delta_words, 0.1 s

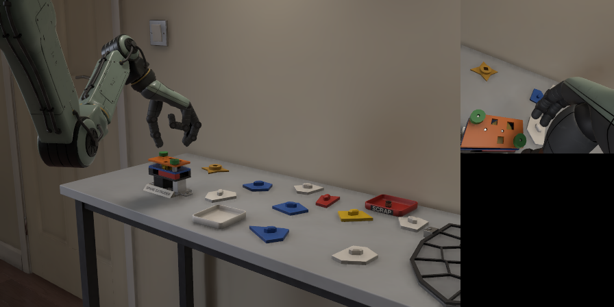R -154 349 1559, 0 100 0, 94 0 33, 51, tips 20 24 148, 30 95 150, 8 92 149, -14 50 75. Camera 499, 0 24 97, 100 1 0

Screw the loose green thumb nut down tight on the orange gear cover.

R left 2 up 18 near 9 ccw 7 open 17t499490500i500511500m500507500r500499504
